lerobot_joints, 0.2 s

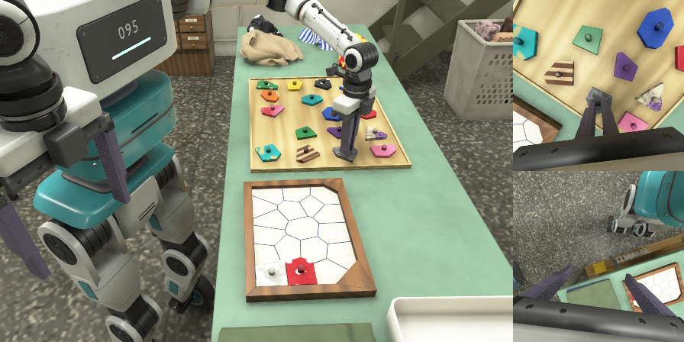R joints 114 75 -84 130 -65 108 -120, 299 -300 310, 0 0 -100, 0 100 0, 128. L joints 74 63 -92 89 83 -73 11, 466 393 34, 0 0 -100, 28 96 0, 13. Torso joints 401. Base. Camera 662 -503 687, -36 68 -64, 89 46 -2
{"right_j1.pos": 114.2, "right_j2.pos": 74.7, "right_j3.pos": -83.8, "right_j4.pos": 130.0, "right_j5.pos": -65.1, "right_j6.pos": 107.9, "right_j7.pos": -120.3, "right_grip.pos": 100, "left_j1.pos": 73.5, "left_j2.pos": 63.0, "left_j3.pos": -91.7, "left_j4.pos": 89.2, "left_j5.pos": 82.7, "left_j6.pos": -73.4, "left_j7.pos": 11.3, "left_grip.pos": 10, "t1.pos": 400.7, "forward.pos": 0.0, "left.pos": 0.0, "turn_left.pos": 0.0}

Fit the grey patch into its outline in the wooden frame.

{"right_j1.pos": 114.2, "right_j2.pos": 74.7, "right_j3.pos": -83.8, "right_j4.pos": 130.1, "right_j5.pos": -65.1, "right_j6.pos": 107.9, "right_j7.pos": -120.3, "right_grip.pos": 100, "left_j1.pos": 74.1, "left_j2.pos": 63.3, "left_j3.pos": -91.4, "left_j4.pos": 89.8, "left_j5.pos": 82.9, "left_j6.pos": -74.3, "left_j7.pos": 11.4, "left_grip.pos": 0, "t1.pos": 400.8, "forward.pos": -0.1, "left.pos": 0.0, "turn_left.pos": 0.0}
